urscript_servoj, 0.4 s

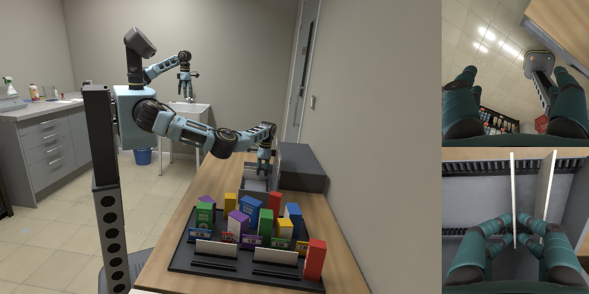R joints 67 29 -64 61 -114 93 153, 589 -229 917, -1 0 -100, 58 81 -1, 6, tips 19 -12 130, 19 11 131, -19 12 131, -19 -12 131. L joints 144 73 -111 105 -67 115 -56, 381 360 1220, 0 0 -100, 0 -100 0, 112, tips 19 66 131, 19 -66 131, -19 -66 131, -19 66 131. Torso joints 735. Base. Camera -73 -1109 1431, 41 85 -34, 90 -42 4
servoj([1.1703, 0.5045, -1.1133, 1.0733, -1.9927, 1.6278, 2.6685]) # right
rq_move(240) # right
set_thumb([0.019, -0.012, 0.130]) # right
set_index([0.019, 0.011, 0.131]) # right
set_middle([-0.019, 0.012, 0.131]) # right
set_ring([-0.019, -0.012, 0.131]) # right
servoj([2.5078, 1.2766, -1.9382, 1.8353, -1.1645, 2.0132, -0.9694]) # left
rq_move(0) # left
set_thumb([0.019, 0.066, 0.131]) # left
set_index([0.019, -0.066, 0.131]) # left
set_middle([-0.019, -0.066, 0.131]) # left
set_ring([-0.019, 0.066, 0.131]) # left
set_torso([0.735])
set_base([0.000, 0.000, 0.0000])

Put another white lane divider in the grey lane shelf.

servoj([1.2097, 0.5417, -1.0913, 1.1398, -1.9670, 1.7005, 2.6900]) # right
rq_move(232) # right
set_thumb([0.019, -0.013, 0.131]) # right
set_index([0.019, 0.013, 0.131]) # right
set_ring([-0.019, -0.013, 0.131]) # right
servoj([2.5083, 1.2774, -1.9380, 1.8364, -1.1643, 2.0135, -0.9688]) # left
set_base([0.000, 0.000, 0.0002])
